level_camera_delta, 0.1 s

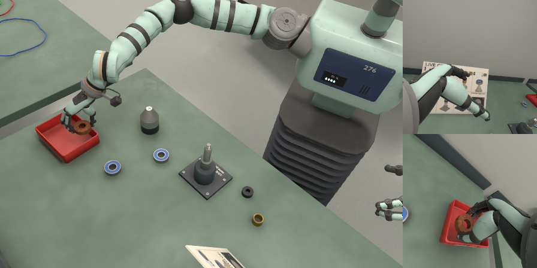R -277 723 636, 1 100 0, -93 1 -38, 40, tips 12 13 105, 20 65 105, 5 66 105. L 352 457 302, -74 55 39, 50 8 86, 81, tips 13 10 103, 18 -89 104, 3 -89 105. Base. Camera 806, 6 75 66, 100 -8 0

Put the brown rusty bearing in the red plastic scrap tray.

R461525511500510501485t503524494i499487498m500489497 L500500500500500500500 B500500500
